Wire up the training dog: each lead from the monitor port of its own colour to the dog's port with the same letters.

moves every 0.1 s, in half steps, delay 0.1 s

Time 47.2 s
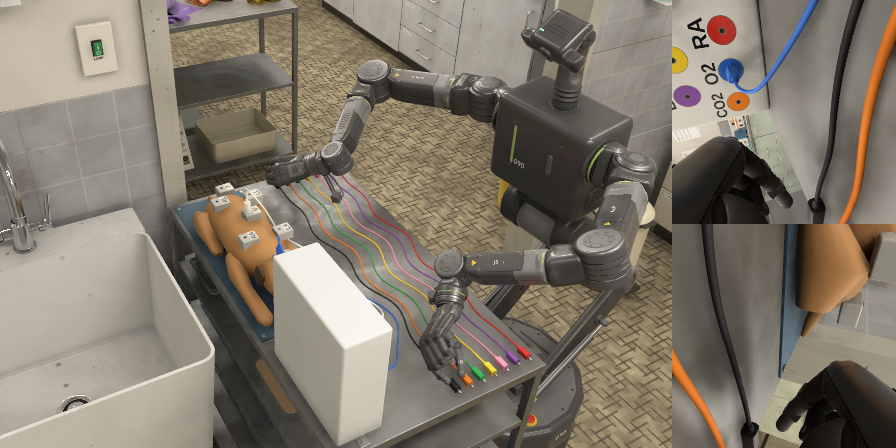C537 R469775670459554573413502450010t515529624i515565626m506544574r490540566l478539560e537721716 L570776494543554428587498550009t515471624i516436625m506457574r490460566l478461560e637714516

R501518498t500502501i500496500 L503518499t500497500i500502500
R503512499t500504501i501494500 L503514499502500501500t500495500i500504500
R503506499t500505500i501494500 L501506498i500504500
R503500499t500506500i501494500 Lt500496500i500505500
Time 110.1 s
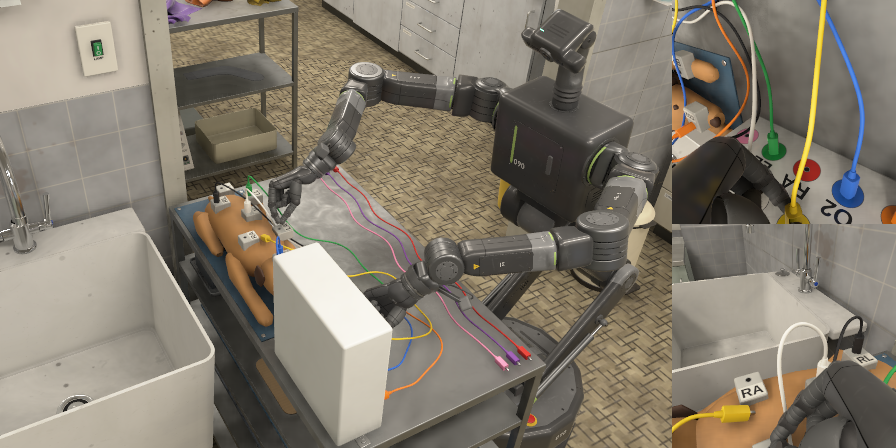C537 R477751590488580442401497516000t514542622i517551623m507545563r490543556l478542551e528710690 L525753495444547432539442428001t516465624i516443626m507455562r490457556l478458551e635703518

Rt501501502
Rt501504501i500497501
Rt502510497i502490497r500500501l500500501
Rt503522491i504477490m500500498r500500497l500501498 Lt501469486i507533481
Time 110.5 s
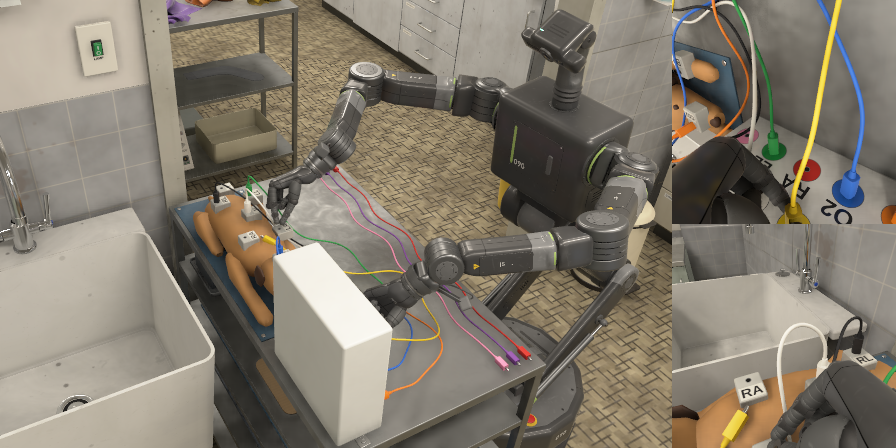C537 R477750590488580442401497517000t515542625i516553626m507544574r490541566l479539559e528710690 L525753495444547432539442428001t516465624i516443626m507455562r490457556l478458551e635703518

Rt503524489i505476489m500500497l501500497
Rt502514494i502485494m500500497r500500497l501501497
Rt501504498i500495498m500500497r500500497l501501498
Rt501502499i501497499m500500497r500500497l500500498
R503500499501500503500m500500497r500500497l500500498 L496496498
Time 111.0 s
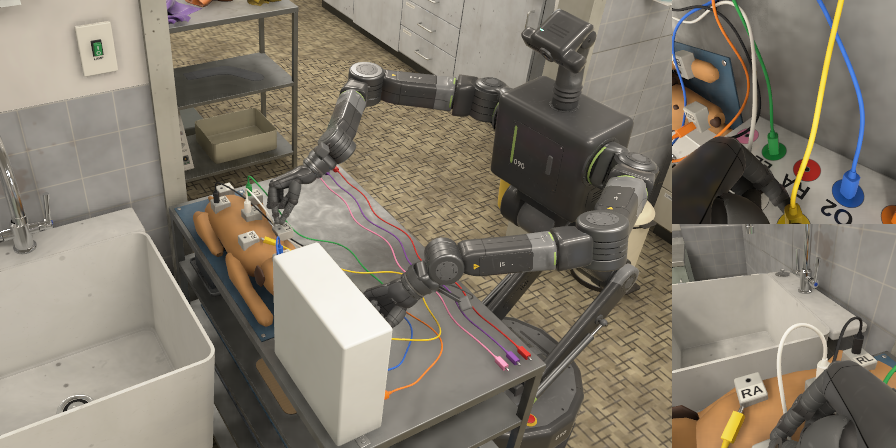C537 R477750590488580442401497517000t514542624i516552626m507544570r490541562l479540556e528710690 L525753495444547432539442428001t516465624i516443625m507455562r490457556l478458551e635703518

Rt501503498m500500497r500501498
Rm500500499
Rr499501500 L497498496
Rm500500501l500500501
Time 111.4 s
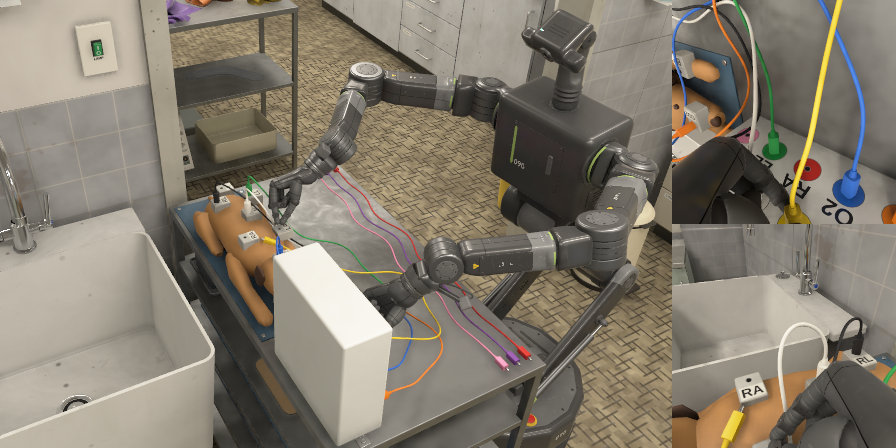C537 R477751590487580442401495516000t514541623i517553626m507544567r490541559l479540554e528710690 L525753495444547432539442428001t516465624i516443625m507455562r490457556l478458551e634703518

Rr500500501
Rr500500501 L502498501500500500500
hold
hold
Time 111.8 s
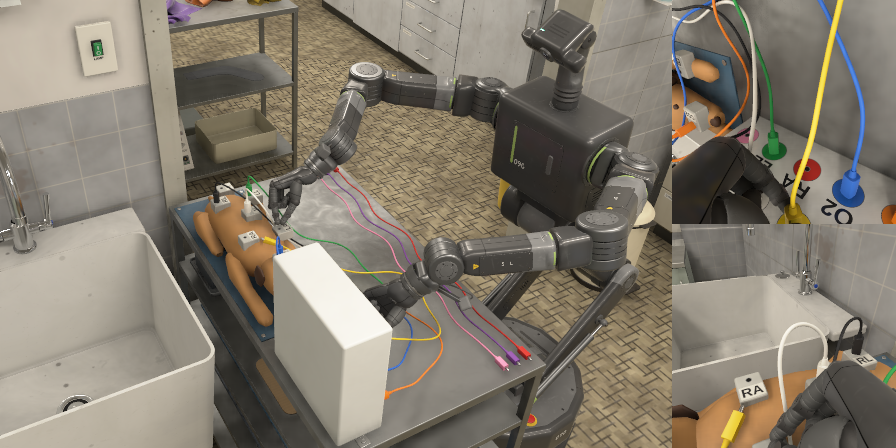C537 R477751590487580442401496517000t514541623i517553626m507544568r490541560l478540555e528710690 L525753495444547432539442428001t516465624i516443625m507455562r490457556l478458551e635703518

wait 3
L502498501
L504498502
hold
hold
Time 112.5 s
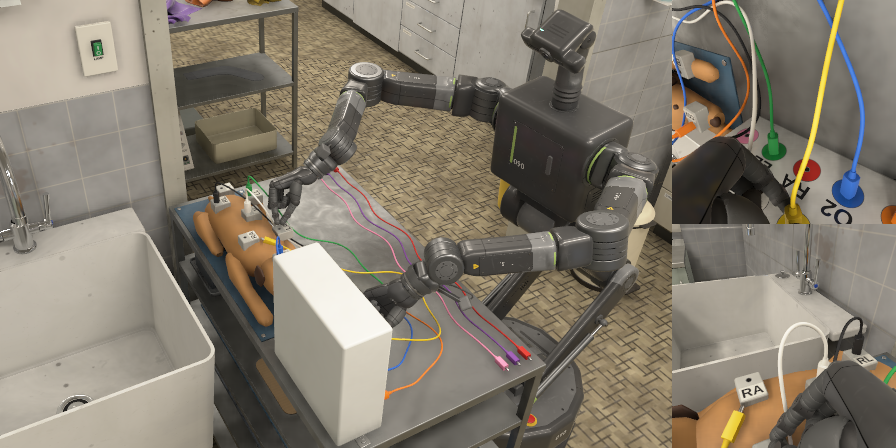C537 R477751590487580442401496517000t514541623i517553626m507544568r490541560l478540555e528710690 L525753495444547432539442428001t515466624i516443625m507455562r490457556l478458551e635703517

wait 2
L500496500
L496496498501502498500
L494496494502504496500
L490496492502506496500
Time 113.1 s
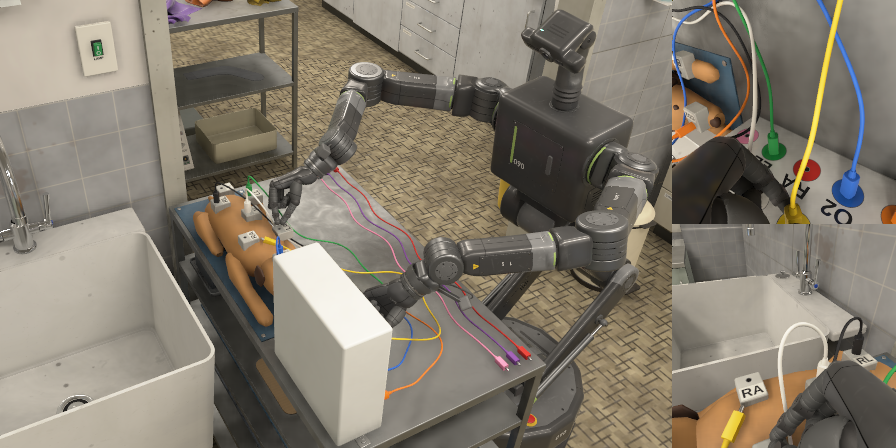C537 R477750590487580442401495517000t514541623i517553626m507544568r490541561l478540555e528710690 L525753495444548433537442427001t515465624i516443625m507455562r490457556l478458551e634703518

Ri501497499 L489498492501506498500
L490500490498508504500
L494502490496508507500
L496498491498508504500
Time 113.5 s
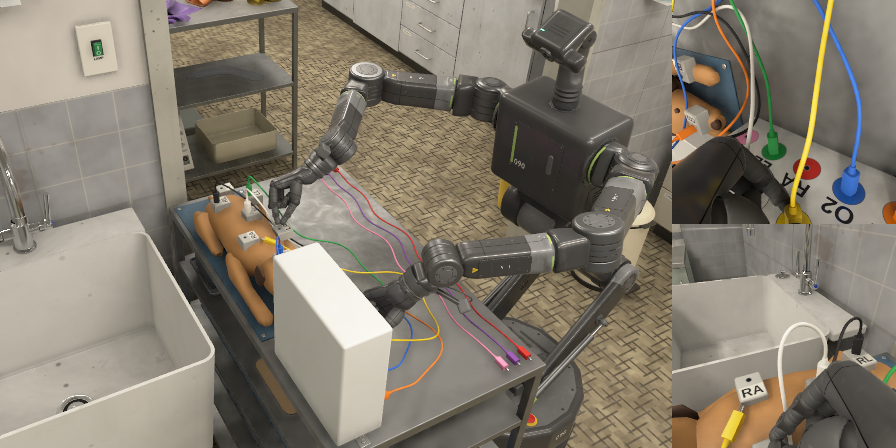C537 R477751590487580442401496516000t514541623i518552626m507544568r490541561l478540555e528710690 L524753494440548436534442426001t516465624i516443625m507455562r490457556l478458551e634705518

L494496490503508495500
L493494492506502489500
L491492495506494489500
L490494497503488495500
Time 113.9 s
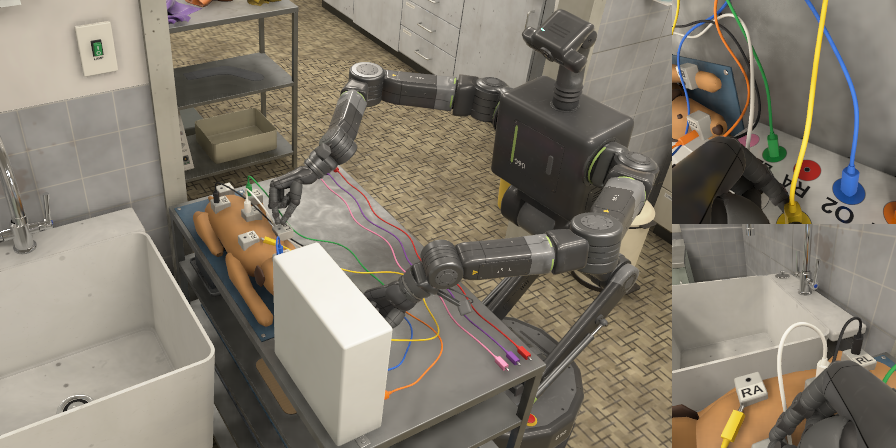C537 R477751590487580442401496517000t514541623i518552626m507544568r490541561l478540555e528710690 L524753494442553438530443424001t516465624i516443625m507455562r490457556l478458551e631706520

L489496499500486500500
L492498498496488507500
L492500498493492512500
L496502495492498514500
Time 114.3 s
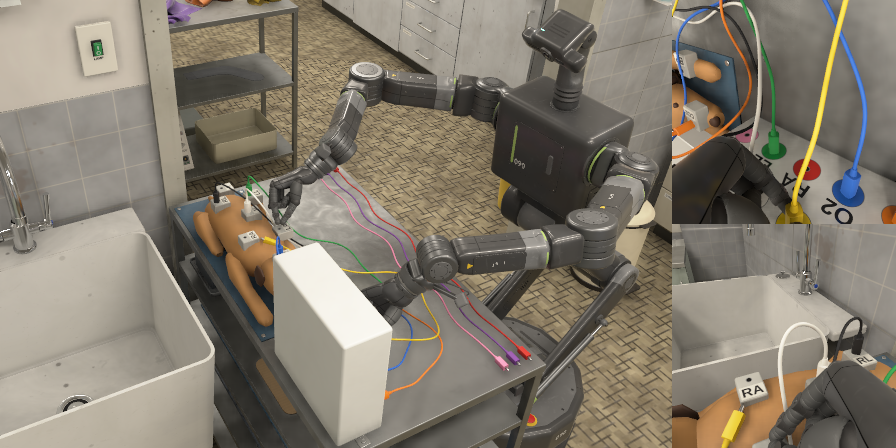C537 R477751590487580442401496516000t514541623i518552626m507544568r490541561l478540555e528710690 L523753494447551432538443427001t517465624i516443625m507455562r490457556l478458551e631704520

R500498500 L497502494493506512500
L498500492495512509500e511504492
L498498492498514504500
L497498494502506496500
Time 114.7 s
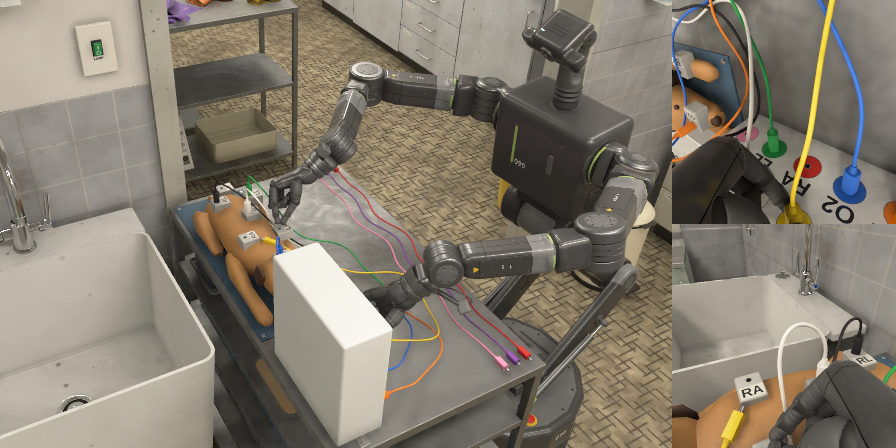C537 R477750590487580442401496517000t514541623i518552626m507544568r490541561l478540555e528710690 L524753494440546435536442427001t517465624i516443625m507455562r490457556l478458551e634704518

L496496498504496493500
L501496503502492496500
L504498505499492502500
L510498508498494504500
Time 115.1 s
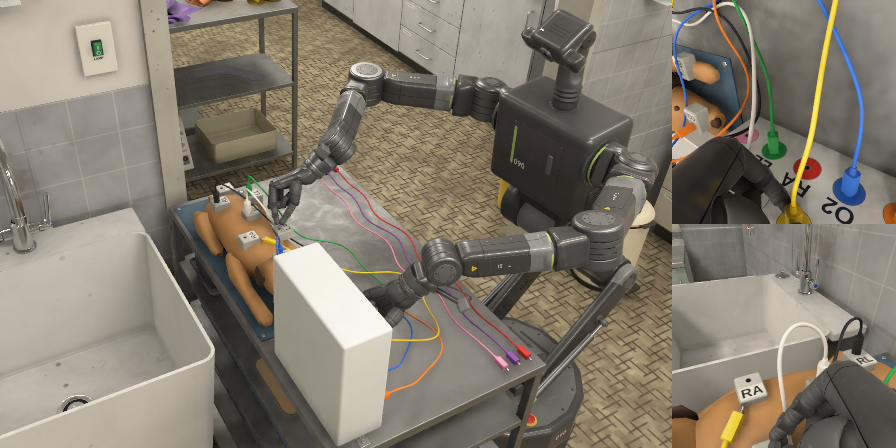C537 R477751590487581442401496517000t514541623i518552626m507544568r490541561l478540555e528710690 L524753494443548433537443427001t516466624i516444625m507455562r490457556l478458551e633703518

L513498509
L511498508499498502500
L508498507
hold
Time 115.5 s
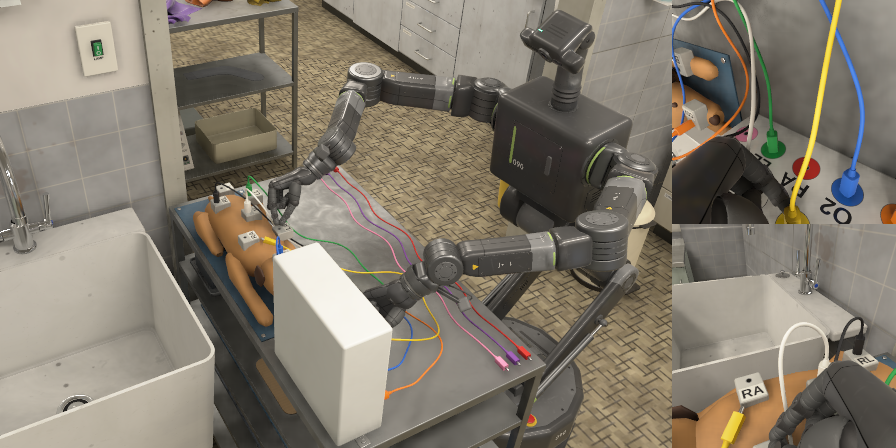C537 R477751590487580442401496517000t514541623i518552626m507544568r490541561l478540555e528710690 L524753494444546431540443429001t513466624i516444625m507455562r490457556l478458551e635702517

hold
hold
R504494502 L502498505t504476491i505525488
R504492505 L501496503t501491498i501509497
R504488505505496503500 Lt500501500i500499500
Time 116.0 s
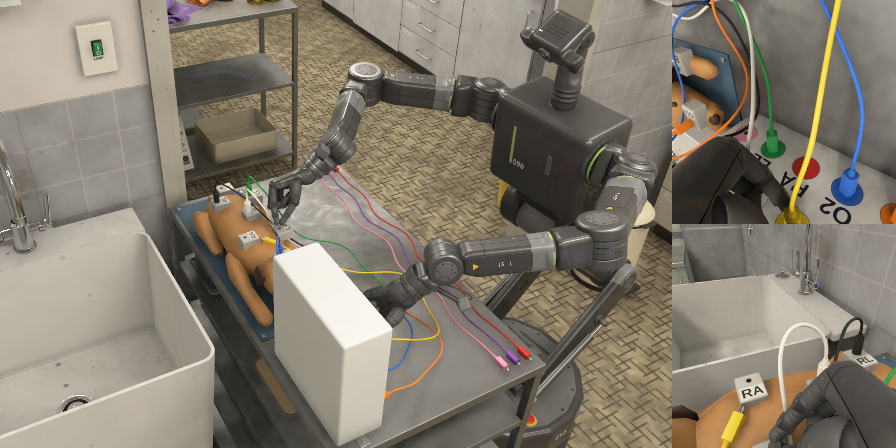C537 R477750590487580442401496516000t514541623i518552626m507544568r490541561l478540555e529710691 L524753494444547431540443429002t513466624i516444625m507455562r490457556l478458551e635702518

R503486504511490508500i500498499 L503496504t500501500i500499500
R504484502520484513500t501499500i500502500m500500502r500500501l500500501 L502496505t500502500i500499500
R504484502525482516500t500491501i499509501m500500505r500499503l500500502 L504496505t500502499i500498499
R504482502527480517500t500486501i498513501m499500506r500498504 L506494506t500504499i499494499m500500502r500501501l500501501
